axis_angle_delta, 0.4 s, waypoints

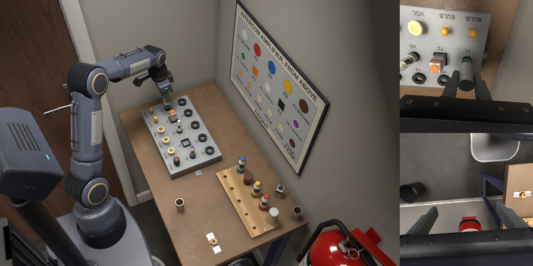R 330 -300 222, 0 0 -100, -3 100 0, 110. L 435 525 121, 14 1 -99, -3 100 0, 27. Camera 166 -464 1224, 23 56 -80, 92 -39 0

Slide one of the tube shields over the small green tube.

right position: 0.0 0.0 0.0
left position: -0.1 0.0 -2.4; rotation: -0.17 0.99 -0.03 0.6; gripper: 0.0
